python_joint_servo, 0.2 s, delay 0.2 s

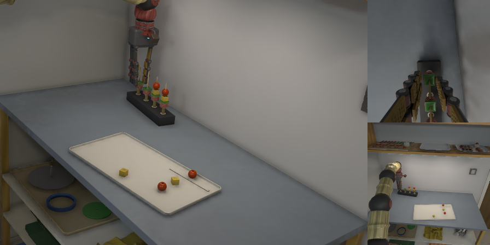R joints -24 56 11 40 0 72 -73, 781 338 89, 0 1 -100, 99 12 0, 29. Torso joints 29. Base. Camera 121 -1260 691, 43 81 -40, 90 -42 12
arm.servo_j([-0.420, 0.977, 0.196, 0.694, 0.007, 1.264, -1.274])
arm.gripper.move(0.029)
torso.move(0.029)
base.move(0.000, 0.000, 0.000)

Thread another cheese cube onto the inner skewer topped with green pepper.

arm.servo_j([-0.420, 0.978, 0.193, 0.690, 0.006, 1.269, -1.273])
arm.gripper.move(0.033)
